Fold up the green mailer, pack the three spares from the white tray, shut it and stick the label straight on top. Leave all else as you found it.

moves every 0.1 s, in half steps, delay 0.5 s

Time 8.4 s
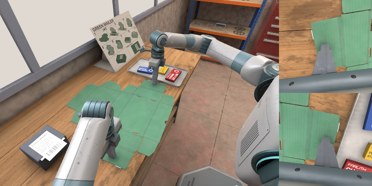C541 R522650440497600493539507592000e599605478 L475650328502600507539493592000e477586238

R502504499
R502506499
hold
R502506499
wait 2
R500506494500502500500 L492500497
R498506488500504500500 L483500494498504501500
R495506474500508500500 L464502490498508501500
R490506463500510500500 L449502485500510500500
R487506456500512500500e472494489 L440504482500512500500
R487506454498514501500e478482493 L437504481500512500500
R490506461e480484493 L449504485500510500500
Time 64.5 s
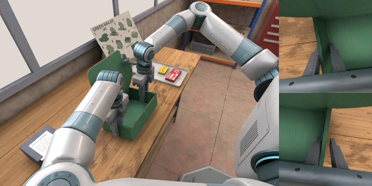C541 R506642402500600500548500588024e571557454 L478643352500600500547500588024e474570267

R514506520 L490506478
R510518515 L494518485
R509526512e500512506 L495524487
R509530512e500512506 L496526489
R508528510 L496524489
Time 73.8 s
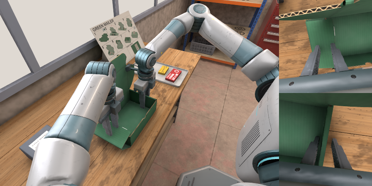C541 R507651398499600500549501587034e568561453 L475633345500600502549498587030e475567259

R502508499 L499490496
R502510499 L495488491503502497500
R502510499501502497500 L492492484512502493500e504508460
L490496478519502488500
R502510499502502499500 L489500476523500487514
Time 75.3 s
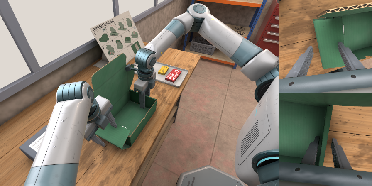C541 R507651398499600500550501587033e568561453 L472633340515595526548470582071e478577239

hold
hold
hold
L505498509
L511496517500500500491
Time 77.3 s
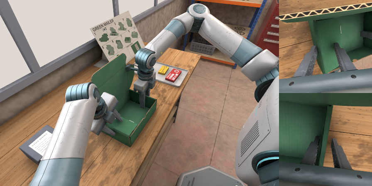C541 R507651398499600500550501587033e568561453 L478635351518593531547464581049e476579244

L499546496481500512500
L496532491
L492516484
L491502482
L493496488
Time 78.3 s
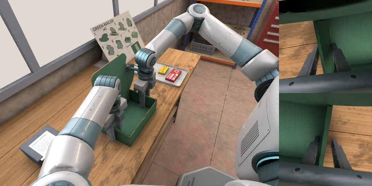C541 R507651398499600499550501587033e568561453 L476648348500600500550500586036e474572264

hold
L503498501
L503504501
L503516501
L503528501
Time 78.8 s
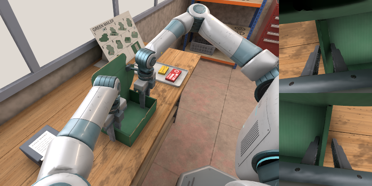C541 R507651398499600499550501587033e568561453 L476648348499600500550500587009e474572263

L503542501
L503548501
hold
hold
L503540501
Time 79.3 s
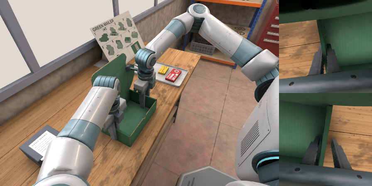C541 R507651398499600500550501587033e568561453 L476648348499600500550500587008e474572263

hold
hold
hold
L503518501
L503504501499500498513
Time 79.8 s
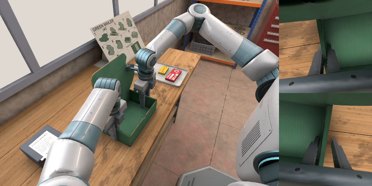C541 R507651398499600500550501587033e568561453 L476650348499600501550500587009e473573263

L503500501
hold
L502492499
L501492497
L501482497
L502468499e504478500
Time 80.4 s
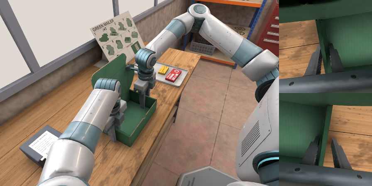C541 R507651398499600499550501587033e568561453 L476651348499600500550500587022e473574263

L502448499
L502436499
L500440500
L500450500
L500468500
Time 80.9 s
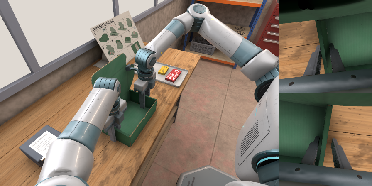C541 R507651398499600499550501587033e568561453 L476649348499600500550500587022e473574263

R503510501 L501482497
hold
hold
hold
hold
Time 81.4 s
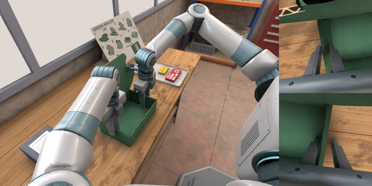C541 R507651398499600499550501587034e568560453 L476638348499600501550500587022e475568263

L501510497504500511500
L503518497511500524500
L506530493521500537500
L508536493525502544500
L511540494527502550500
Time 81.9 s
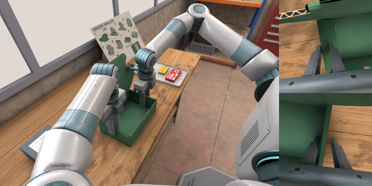C541 R507651398499600499550501587034e568561453 L476637348499600501550500587022e475566263

L511540496527502550500e498522471
L512534498526502546500e495524482
L512526498522502536487e495528491
L508516499516500524500e494522496
L506508500509500512500e497512499
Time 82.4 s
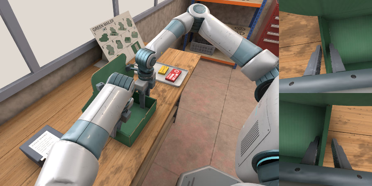C541 R507651398499600499550501587034e568561453 L476641347479597511550501587022e476567257

hold
hold
hold
hold
hold
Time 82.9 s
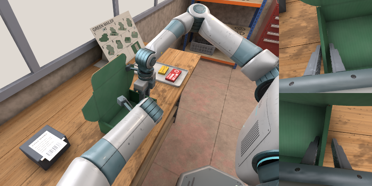C541 R507651398499600499550501587034e568561453 L478647347455585526550500587022e475572254

R501494497 L503498501500500500497
R498474494
R495432493
R493390494e510446481
R492366490e516436479
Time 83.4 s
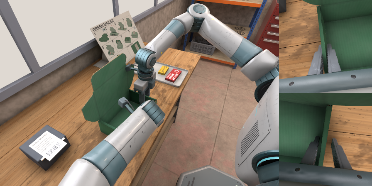C541 R507651398499600499550501587034e568561453 L478647346454585527550500587010e475572253

R488366481496500501500e510440475
R467402448489500506500e488466468
R444442414482500509488e464492460
R427476387479500512500e443512451
R420492374475500514478e435524448
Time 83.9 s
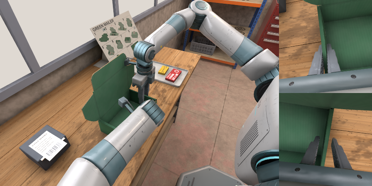C541 R506640397500600500550500587034e569556452 L478647347454585526550500587009e475572253

R421502370476500516500e434530446
R421508370476500516496e434536444 L502498499
R421514370476500516500e434538439
R424516373477500513494
R436514394481500512500
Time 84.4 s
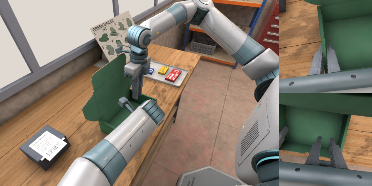C541 R496625383495599491550511586012e566549445 L478647347454585526550500587009e475572254

R452510420485500510500
R473506452
R489502476
hold
hold
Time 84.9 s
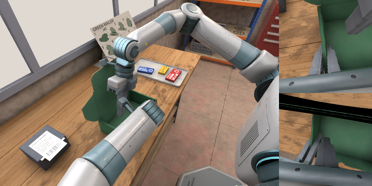C541 R480627357486596475548528583000e553555433 L478647346454585526550500587009e475572253

hold
hold
R501508502
R499516503
R498522505
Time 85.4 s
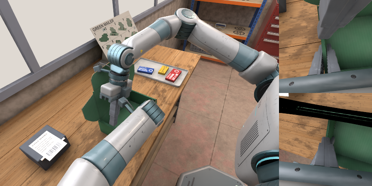C541 R475628349483594470547534581000e548559427 L478647346454585526550500587009e475572254

R497524503
R499526503
R500526500
R502528499
R502532499
hold
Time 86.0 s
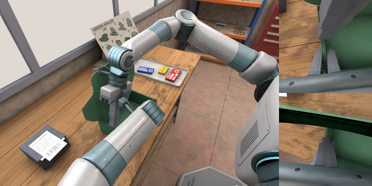C541 R474631349483594470547534581000e548560428 L478647346454585526550500587009e475572253

hold
hold
hold
hold
R502530499
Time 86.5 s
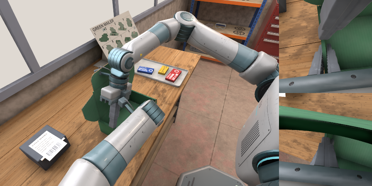C541 R474632349482593469547536581000e547562428 L478647346454585526550500587009e475572253

hold
hold
hold
R502512499
R502498499 L503498501500500500504
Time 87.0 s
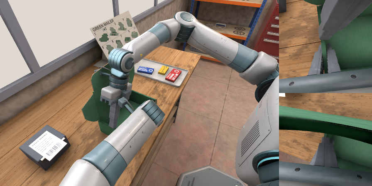C541 R474632349482593469547536581000e547562429 L478647346454585527550500587009e475572253

R502494499
hold
R502498499
R504504499
R504510500
R504516500e497506499
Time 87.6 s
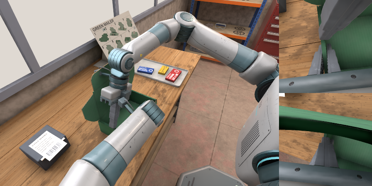C541 R474632349482594470547535581000e547562428 L478647346454585527550500587009e475572253

R504522500
R504526500
hold
hold
R504526500
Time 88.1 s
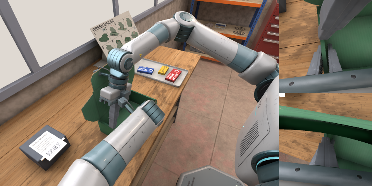C541 R474632349482594470547535581000e547562428 L478647346454585527550500587013e475572253

hold
hold
R504528499
R504530500
R504534500
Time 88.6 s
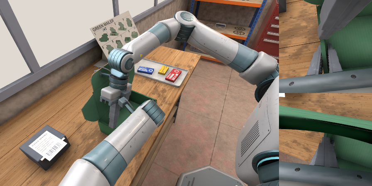C541 R474633349482593469547536581000e547562428 L478647346454585527550500587013e475572253

R504538500
R504540500
hold
R504532500
R505522502
R505506502
R506490504
